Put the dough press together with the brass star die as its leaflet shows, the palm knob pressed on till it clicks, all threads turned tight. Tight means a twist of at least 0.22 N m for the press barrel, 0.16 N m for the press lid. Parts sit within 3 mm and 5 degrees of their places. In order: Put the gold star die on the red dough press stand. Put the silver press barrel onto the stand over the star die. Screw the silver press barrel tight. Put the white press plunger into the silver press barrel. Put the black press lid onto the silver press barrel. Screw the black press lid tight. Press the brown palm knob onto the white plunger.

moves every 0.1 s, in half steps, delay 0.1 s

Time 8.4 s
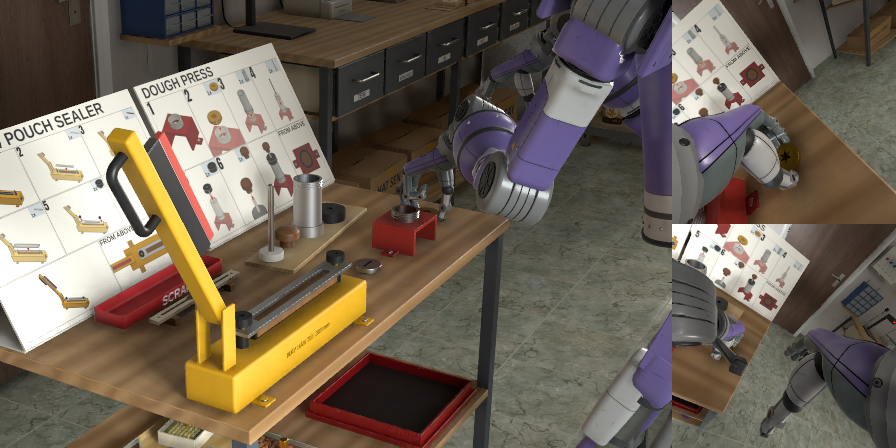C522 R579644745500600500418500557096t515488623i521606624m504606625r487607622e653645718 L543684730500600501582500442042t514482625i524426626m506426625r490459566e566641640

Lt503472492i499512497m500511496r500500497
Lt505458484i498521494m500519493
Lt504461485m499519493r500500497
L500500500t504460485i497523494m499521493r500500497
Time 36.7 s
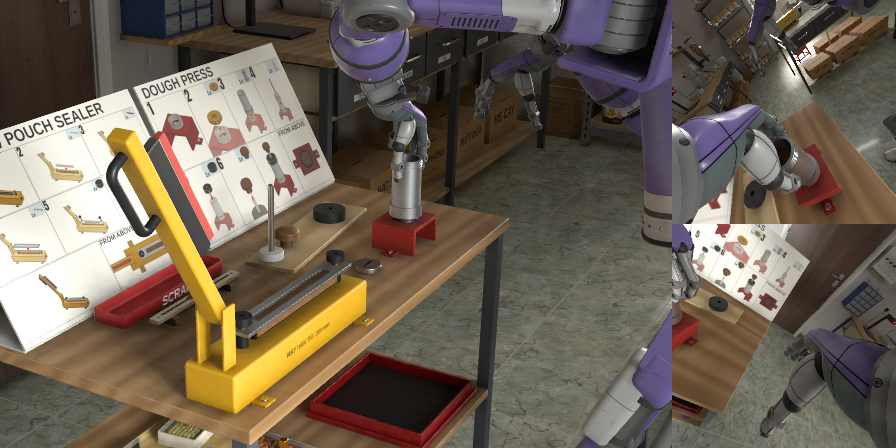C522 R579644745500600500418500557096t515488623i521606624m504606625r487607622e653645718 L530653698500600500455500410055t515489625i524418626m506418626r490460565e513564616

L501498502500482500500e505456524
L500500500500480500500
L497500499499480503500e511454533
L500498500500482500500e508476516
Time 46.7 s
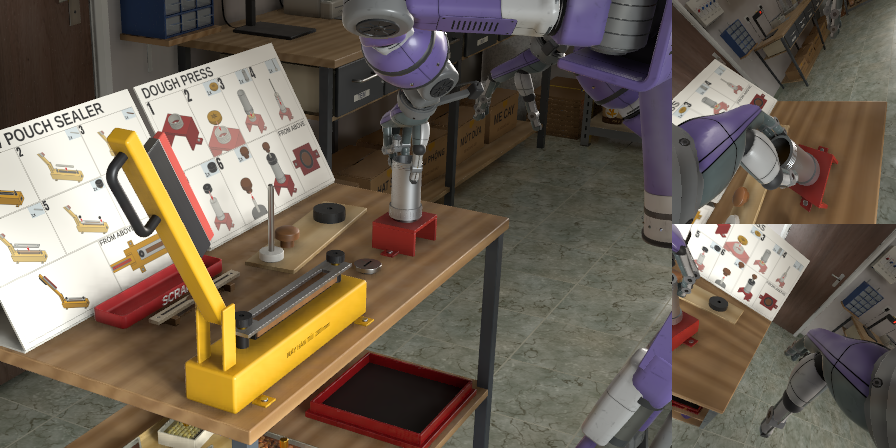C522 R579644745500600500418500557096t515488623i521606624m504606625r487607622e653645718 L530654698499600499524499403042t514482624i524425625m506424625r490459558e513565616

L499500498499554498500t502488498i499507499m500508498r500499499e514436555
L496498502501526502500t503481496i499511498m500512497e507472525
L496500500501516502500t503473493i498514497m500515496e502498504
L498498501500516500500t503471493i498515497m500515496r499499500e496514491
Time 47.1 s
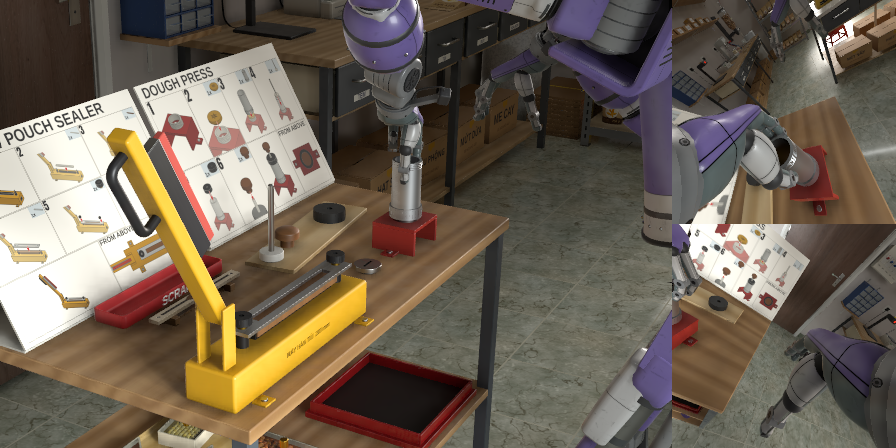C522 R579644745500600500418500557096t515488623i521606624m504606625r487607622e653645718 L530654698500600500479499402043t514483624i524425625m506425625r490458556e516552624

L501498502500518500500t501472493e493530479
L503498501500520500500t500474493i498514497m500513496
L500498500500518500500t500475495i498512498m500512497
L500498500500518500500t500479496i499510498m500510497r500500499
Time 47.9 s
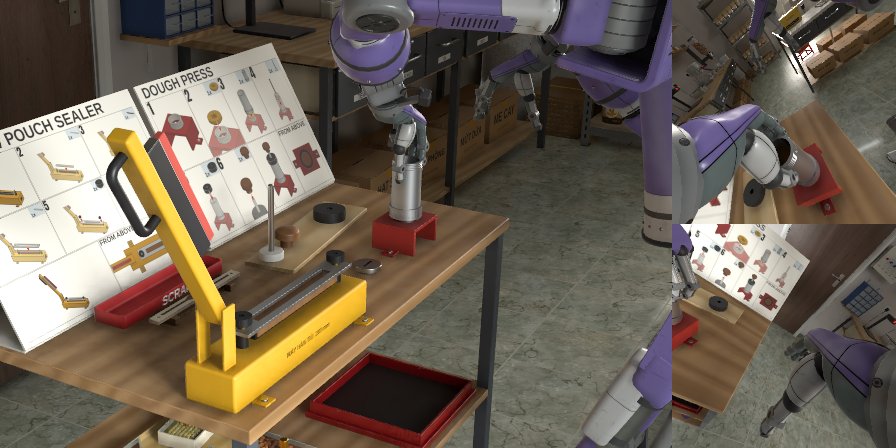C522 R579644745500600500418500557096t515488623i521606624m504606625r487607622e653645718 L530654698499600500455500411042t515483624i524425625m506425625r489457555e513566616

L500500500498534501500t500483497i499508499
L497500499498568501500t500482497m500509498e500544524
L497500499499596498500t501480496i498510498m500510497
L500500500499606498500t500482496e506534576
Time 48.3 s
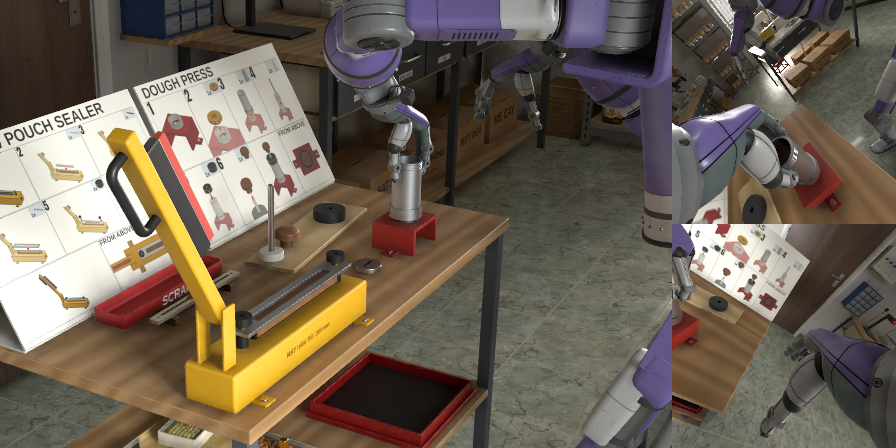C522 R579644745500600500418500557096t515488623i521606624m504606625r487607622e653645718 L530654698499600499430499429043t515482624i525425626m506425626r489457555e513573618

L500500500500602500500t500489498i499506499m500506498
L501500502500586500500t500498500i500501500m500501500e514508579
L500498500498556501500t500501500i501499500m500499500
L500498500499496503500t500501500i500498500m500498500
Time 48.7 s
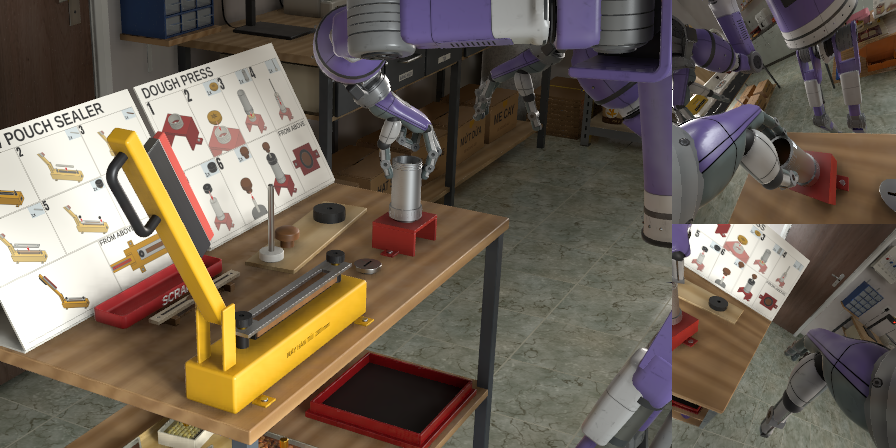C522 R579644745500600500418500557096t515488623i521606624m504606625r487607622e653645718 L530654698501600500400501493044t515483624i524425626m506425626r489457555e515579634

L500500500499444503500t499501500i500497500m500497500
L499500498500410500500t500501500i500497500m500497500e486486423
L499500498500396500500t500505500i500495500m500495500r500501503
L500500500501394502500t501504500r501502506e494464424
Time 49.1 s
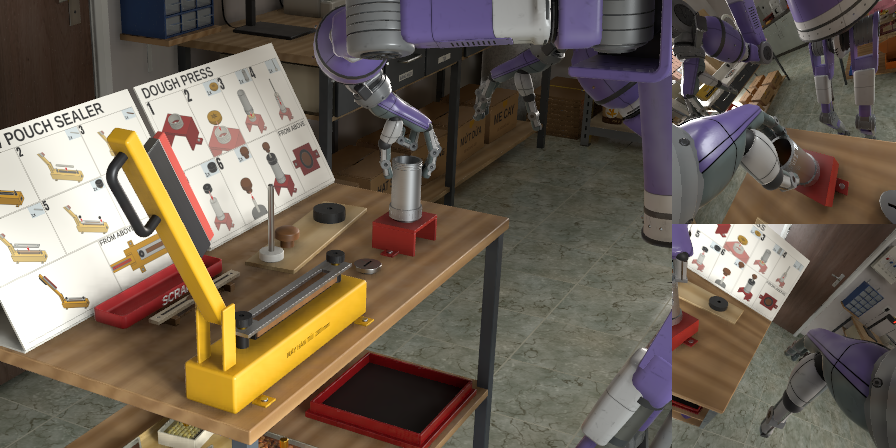C522 R579644745500600500418500557096t515488623i521606624m504606625r487607622e653645718 L530654698500600499406499465049t514486625i525422626m506422626r489457555e514577627

L501500502503406501500t500502500i499498500r501502508
L500500500502436499500r500501506e501456478
L502498499502464499500t500499500r500501504
L500500500502478499500
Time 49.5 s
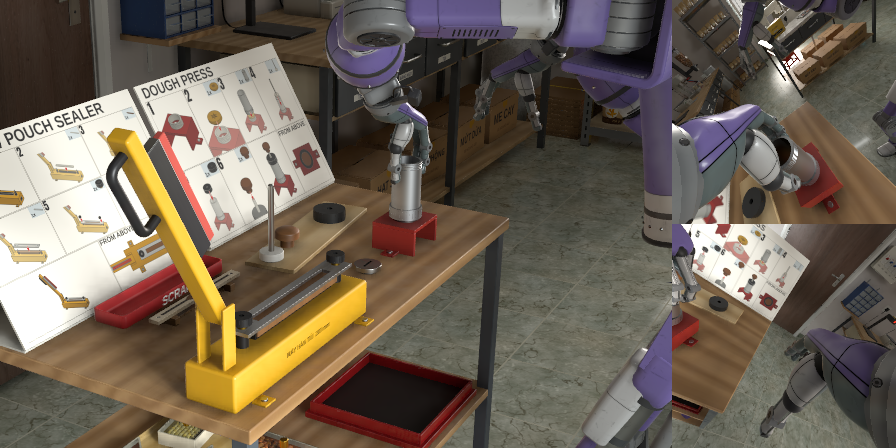C522 R579644745500600500418500557096t515488623i521606624m504606625r487607622e653645718 L530654698499600499448499415056t515489625i524418626m506418626r490459563e513569616

L500502500500482500500r500500502
L500500500500482500500r500500501
L501498502500482500500
L503500501500482500500e505454531
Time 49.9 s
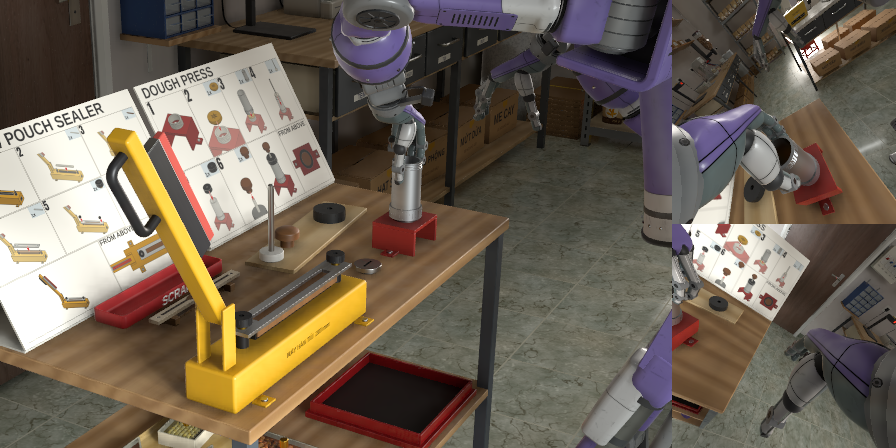C522 R579644745500600500418500557096t515488623i521606624m504606625r487607622e653645718 L530654698500600499462499408055t515488625i524418626m506418626r490460566e514563617

L497500499501480502500e509450538
L497500499501480502500e510456531
L504498500499484498500e503486507
L509500500498484496500
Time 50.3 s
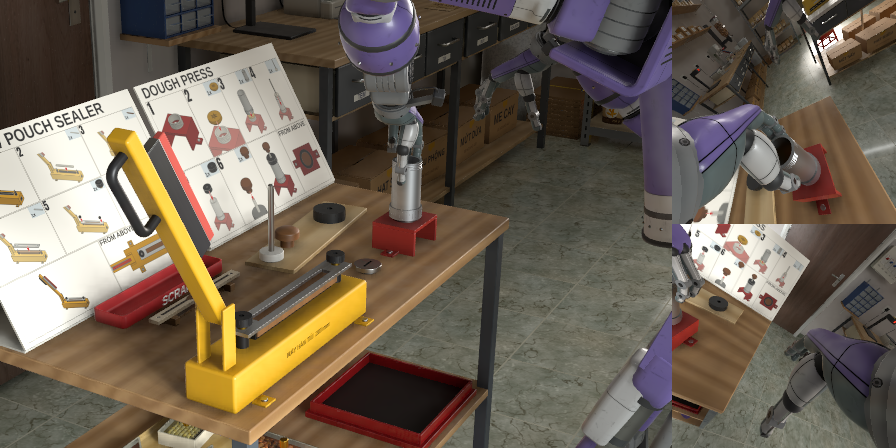C522 R579644745500600500418500557096t515488623i521606624m504606625r487607622e653645718 L530654698499600500475500403055t515488625i524418626m506418626r490460566e515554623

L502502499499470498500
L497500497501450502500
L493500499501434502500
L494498501501422502500
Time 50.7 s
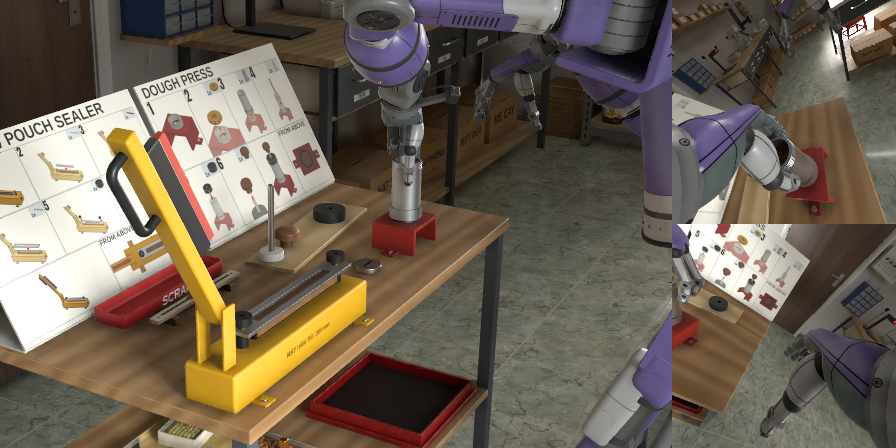C522 R579644745500600500418500557096t515488623i521606624m504606625r487607622e653645718 L531654698501600499498499400055t515488625i524418626m506418626r490460566e513567613

L499500503501408502500e503562512
L501500502501394502500
L501500502501390502500e505550573
L501500502501390502500
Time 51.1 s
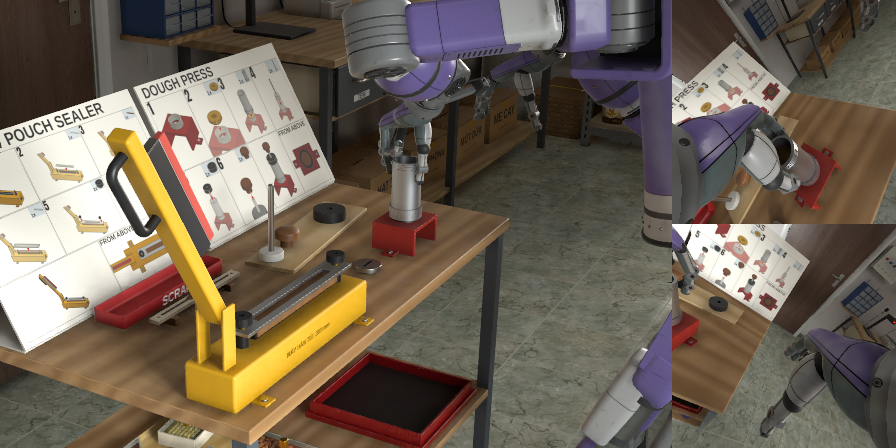C522 R579644745500600500418500557096t515488623i521606624m504606625r487607622e653645718 L530654698500600499561499421055t515488625i524418626m506418626r490460566e514581613

L503500501499392503500e516546596
L504502500498390501500e524540599
L504502500497392499500e524512599
L503502501497398499500t500496500i500504500m500505500e521480594
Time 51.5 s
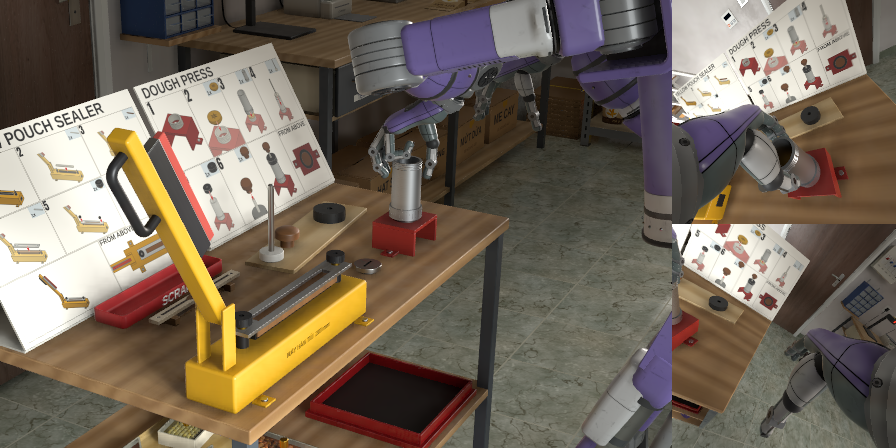C522 R579644745500600500418500557096t515488623i521606624m504606625r487607622e653645718 L530654698500600501600500492055t515488625i524418626m506418626r490460566e517591632

L503500501496412502500t500490500i500510500m500511500e519466579
L503498501496438502500t500488500i500512500m500512500e514470555
L503500501498468501500t501493499i500502499m500502499r500500499
Lt503478495i499508498m500508496r500500497
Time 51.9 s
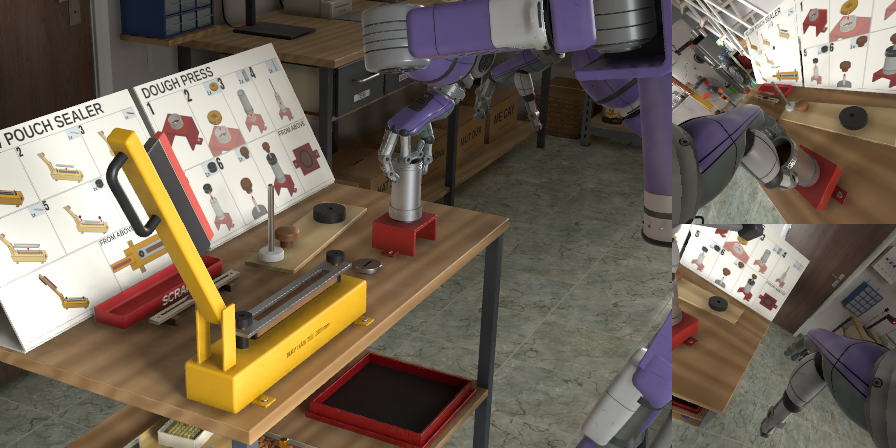C522 R579644745500600500418500557096t515488623i521606624m504606625r487607622e653645718 L530654698499600500585501553044t514484625i524424626m506424626r490460566e521586648

Lt505463488i498516496m500516493
Lt505459485i497521495m500520493r500500497
L498500501499510498500t505458484i497524494m499523492r500500497e496482500
L497498499499532498500i497525494e491460495
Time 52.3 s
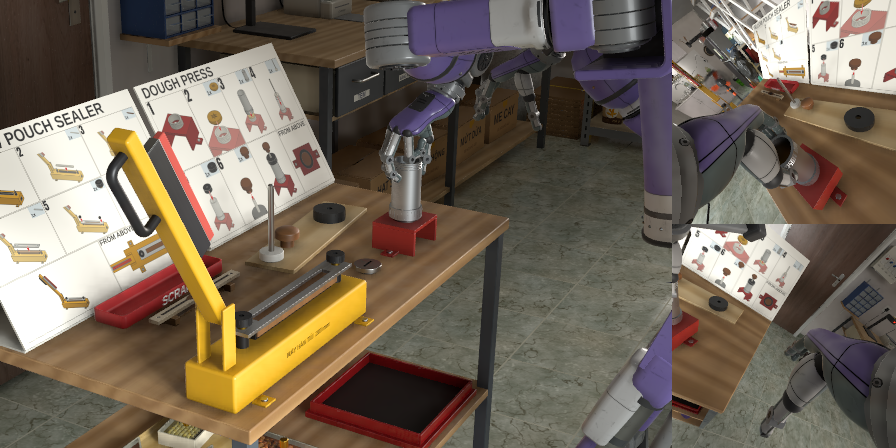C522 R579644745500600500418500557096t515488623i521606624m504606625r487607622e653645718 L531654698499600500582501557042t515480624i524424625m506424625r490460563e521586649

L497498499501558497500m500523492r500500497
L498500501502580499500e481460463
L498500501500594500500t504457483i498523494m501521492r500499497
L498500501500598500500
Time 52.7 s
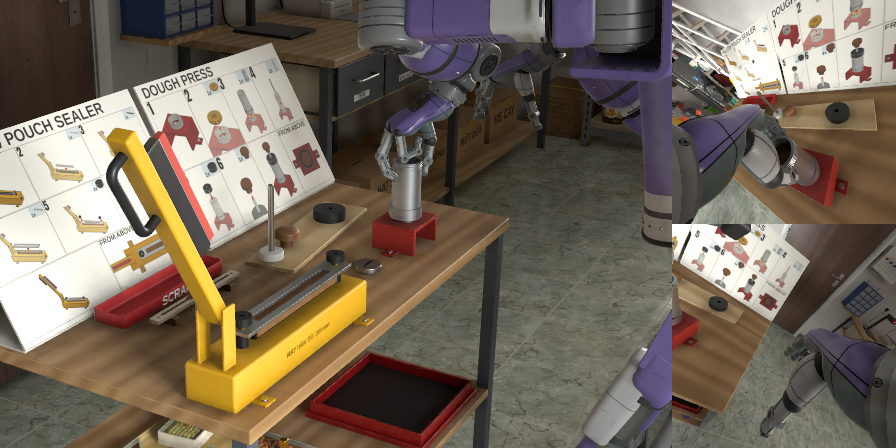C522 R579644745500600500418500557096t515488623i521606624m504606625r487607622e653645718 L530654698500600500598500520041t516481625i524425625m505426625r490460559e518578644

L498500501500600500500
L499500503502596499500t504457483i497522494m500521493r500499499
L499500503502598499500t503458484m499520493r500499499e487466420
L501500502502598499500e493474422
